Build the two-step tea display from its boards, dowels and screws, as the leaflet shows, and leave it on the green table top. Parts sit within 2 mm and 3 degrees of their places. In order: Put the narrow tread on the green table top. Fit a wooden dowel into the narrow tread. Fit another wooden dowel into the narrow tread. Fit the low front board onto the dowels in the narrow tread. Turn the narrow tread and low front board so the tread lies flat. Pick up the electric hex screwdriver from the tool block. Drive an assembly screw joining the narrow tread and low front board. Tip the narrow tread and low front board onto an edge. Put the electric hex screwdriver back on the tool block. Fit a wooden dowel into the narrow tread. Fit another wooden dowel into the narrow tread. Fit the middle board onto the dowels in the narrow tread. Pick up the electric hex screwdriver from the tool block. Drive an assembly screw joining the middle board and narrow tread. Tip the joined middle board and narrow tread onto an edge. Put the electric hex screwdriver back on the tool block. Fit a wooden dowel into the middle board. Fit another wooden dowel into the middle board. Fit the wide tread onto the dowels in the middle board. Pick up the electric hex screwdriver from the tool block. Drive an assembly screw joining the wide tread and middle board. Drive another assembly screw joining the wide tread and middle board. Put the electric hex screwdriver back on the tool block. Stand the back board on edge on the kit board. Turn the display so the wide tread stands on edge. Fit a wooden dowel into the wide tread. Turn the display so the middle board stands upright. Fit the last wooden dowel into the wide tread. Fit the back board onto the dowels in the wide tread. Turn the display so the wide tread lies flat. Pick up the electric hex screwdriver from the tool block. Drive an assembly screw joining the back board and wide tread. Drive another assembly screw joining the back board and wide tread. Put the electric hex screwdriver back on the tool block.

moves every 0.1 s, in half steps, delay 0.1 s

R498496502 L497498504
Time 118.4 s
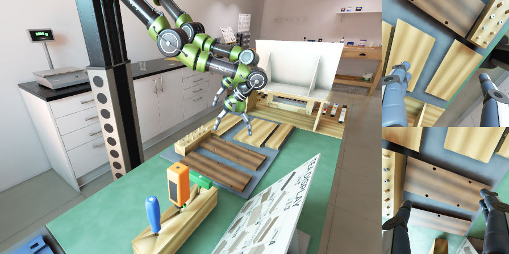C527 R544602440500600500596500473126t500425646i512574647m488574647e483515457 L547591484500600500404500527126t500575645i512426647m488426647e501510535

R501492478499494494500 L514496502494494499500
R511484439498486484500 L540494502486482498500
R517474405496480475500 L566484508481472495500
R523466392492474472500 L578472518483466493500
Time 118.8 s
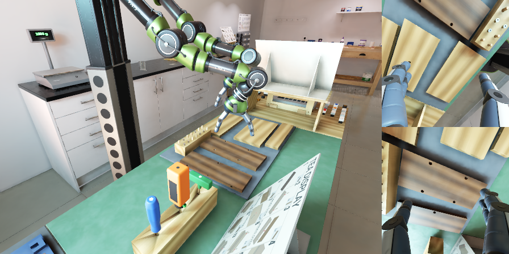C527 R546600433506600500597494478126t500425646i512574647m488574647e481516456 L552591484501600495402502521126t500575645i512426647m488426647e503509535

R520456396490472474500 L576464518485464490500
R521446404490468476500 L564462508486464486500
R516436411489466480500 L542472500488472486500
R509428414490462486500
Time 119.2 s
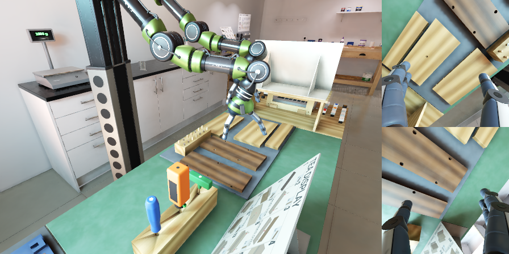C527 R551591412523597497597477500126t500425646i512574647m488574647e476518449 L566584485510598486401510496126t500575645i512426647m488426647e507510542

R503424413493460491500 L504494501
R502422411495460495500
R498422411497460493500
R494420410499460492500
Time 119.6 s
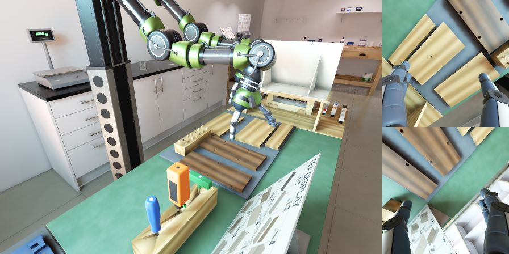C527 R551579398528596500594473522126t500425646i512574647m488574647e476516445 L567584485512598485401511494126t500575645i512426647m488426647e507511542

R493416414498462488500
R494410420496464485500
R494404432493466481500
R494394445491468476500
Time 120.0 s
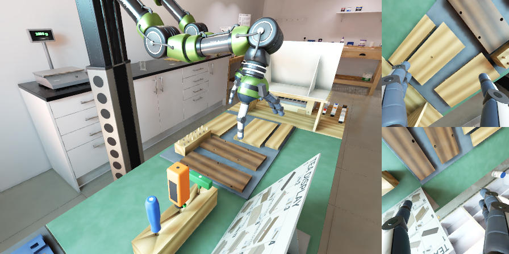C527 R551564382534594507583466543126t500425646i512574647m488574647e475513437 L567584485512598485401511494126t500575645i512426647m488426647e507511542

R495414465491476480500
R496450483
hold
hold
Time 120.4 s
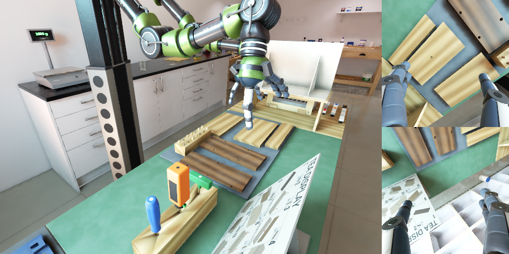C527 R550551376543590508573460555126t500425646i512574647m488574647e473513433 L567584485512598485401511494126t500575645i512426647m488426647e507511542

R499498504500500498500
hold
hold
hold
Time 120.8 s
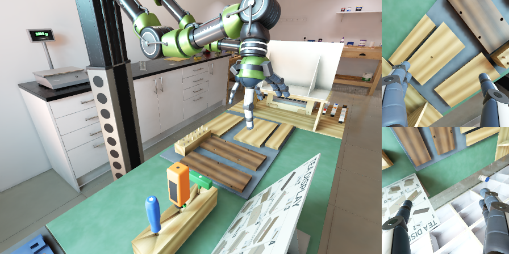C527 R551551376544590508573460556126t500425646i512574647m488574647e472513433 L567584485512598485401511494126t500575645i512426647m488426647e507511542

hold
hold
R497496506 L497496506
hold
hold
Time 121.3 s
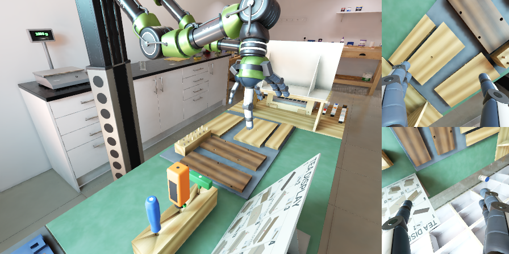C527 R551551376544590508573460555126t500425646i512574647m488574647e472513433 L567584485512598485401511494126t500575645i512426647m488426647e507511542

R497496504
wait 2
R498500502 L497502504
R497512504e504510499 L497514504e505510497
R497530504e504528499 L497530504e505528497
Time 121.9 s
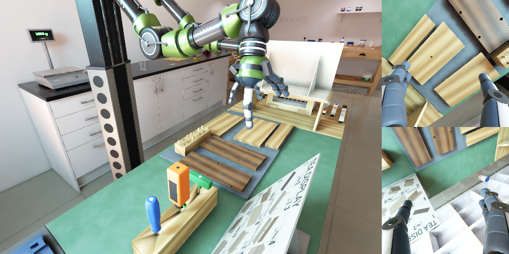C527 R550551376544590508573460555126t500425646i512574647m488574647e472514433 L567585485512598485401511494126t500575645i512426647m488426647e506512542

R497548504e504544499 L497548504e505540497
R500560502e504548499 L497560504e507540495
R500558502e504546499 L497558504e507540495
R497550504e504546499 L497550504e507542497
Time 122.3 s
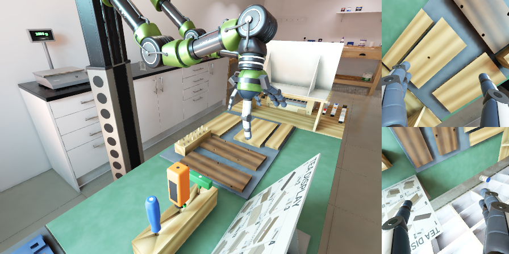C527 R550560376544590508573460555126t500425646i512574647m488574647e472521433 L567594485512598486401511494126t500575645i512426647m488426647e507518542

R497544504e504546499 L497546504e505542497
R497544504e504544499 L497544504e505542497
R497544504e504544499 L497544504e505542497
R497534504e507542497 L498534502e502546498
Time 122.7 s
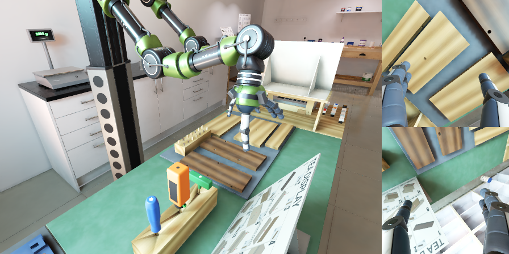C527 R550569376544590508573460555126t500425646i512574647m488574647e472530434 L567602485512598485401511494126t500575645i512426647m488426647e507527542

R498518502e507528497 L498520502e502532498
Le504512499
L497498504
R497498504
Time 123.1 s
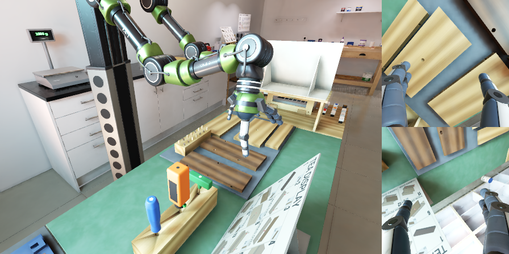C527 R551573376544590508573460555126t500425646i512574647m488574647e472536433 L567606485512598485401512494126t500575645i512426647m488426647e506534542

hold
hold
hold
B503494492
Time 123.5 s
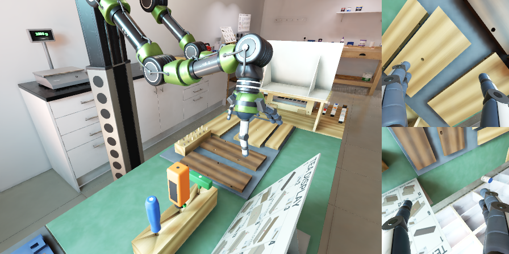C527 R550573376544590508573460555126t500425646i512574647m488574647e472536433 L567606485512598485401511494126t500575645i512426647m488426647e506534543

B509483478
B515471462
B520460448
B523452438
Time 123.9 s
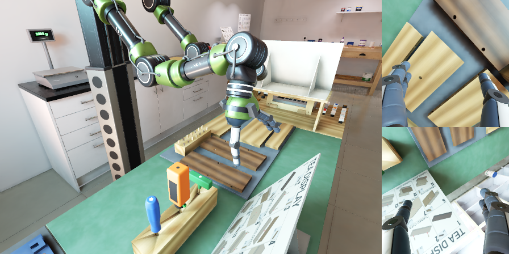C527 R539572358544590504577460550126t500425646i512574647m488574647e468536423 L564606465511598484401511502126t500575645i512426647m488426647e508534530

B525447433
B524447432
B523451436
B520458445
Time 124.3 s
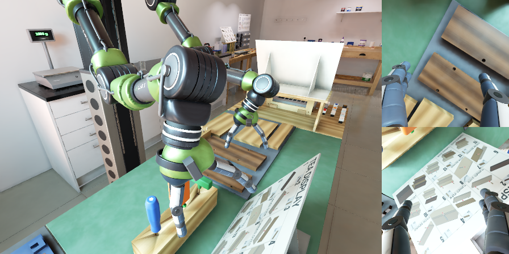C527 R504574309544590496585460533126t500425646i512574647m488574647e448536390 L551607409508598483403511522126t500575645i512426647m488426647e509534487

B515468458
B509480473
hold
hold
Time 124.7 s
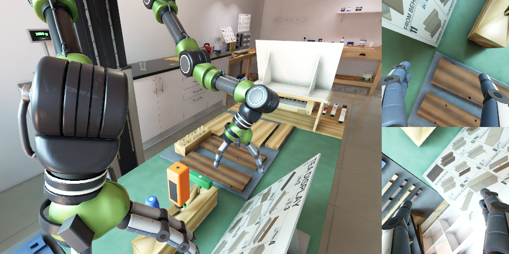C527 R480574287544589491588459523126t500425646i512574647m488574647e431537372 L537606382506598482406512533126t500575645i512426647m488426647e504535460

R498498510500500498500t500501500i500499500m500499500 L500496512500498500500t500499500i500501500m500501500 B500500500
R470528495510502487500t500509500i500491500m500491500 L488500512502486502500t500491500i500509500m500509500
R439562478520506475500t500507502i500496501m500496501 L476504510504470503500t500488500i500512500m500512500
R428574483527508468500t500522505i500484504m500484504 L467508515503460505500t500489500i500511500m500511500
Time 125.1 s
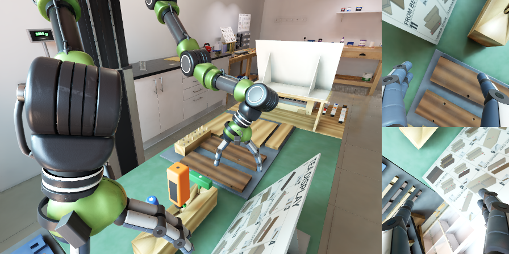C527 R479575289547588493587455522121t500430646i512568647m488568647e429537371 L537606385506598483405511528121t500570646i512432647m488432647e503535460

R439562505528510466500t500503499i500497499m500497499 L468504521503458507500t500496501i500503501m500503501
R458542534528510466500t500498497i500500498m500500498 L469504530503458507500t500479502i500516502m500516502
R475526557528510466500t500494496i500503497m500503497 L475504533503458507500t500497500i500502500m500502500
R486516579528510466500t500510501i500492501m500492501 L475506533503456507500t500480500i500515501m500515501
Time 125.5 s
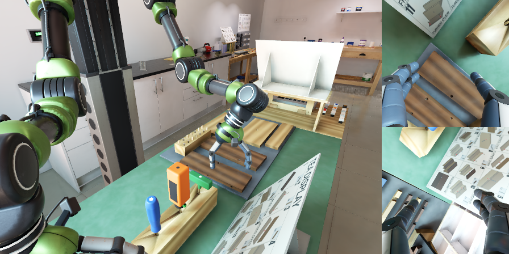C527 R468587291567574506574433505112t500435646i512564647m488564647e417541371 L531608389507599488400507499089t500552648i512446648m488446648e497545468

R488510591528512466500t500532501i500476502m500476502 L474506526503456507500t500507498i500496498m500496498
R488508603527514468500t500498500i500501500m500501500 L472506524503458507500
R486506615527516468500 L470506524503458507500
R487508625528516466500 L470506526503458507500
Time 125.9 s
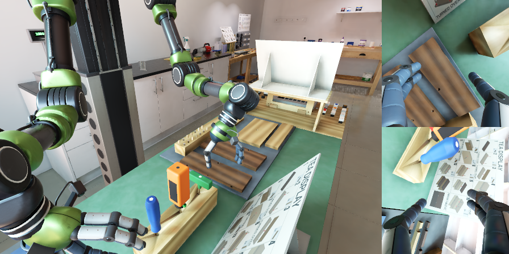C527 R467589309581558510558420486098t500443647i512558648m488558648e410552384 L526609393505600492404503472097t500558646i512443647m488443647e493551475

R486508631528516466500t500493498 L471506528505458505500
R486512631528514466500i500502499m500502499 L473506528505458505500
R486516627529514466500 L474508526503458507500
R489518624529514466500 L472508526503456507500
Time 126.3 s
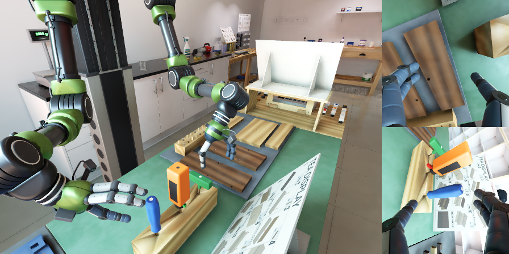C527 R465590329591540510541414469109t500436645i512563647m488563647e404560400 L522610397504600496413501450099t500559646i512442646m488442646e489554480

R496518619529512466500 L472506524503456507500
R504518616529510468500 L472506526503458505500
R513516613531506468500 L474506524503460505500
R523514611533504469500 L483504520501472504500
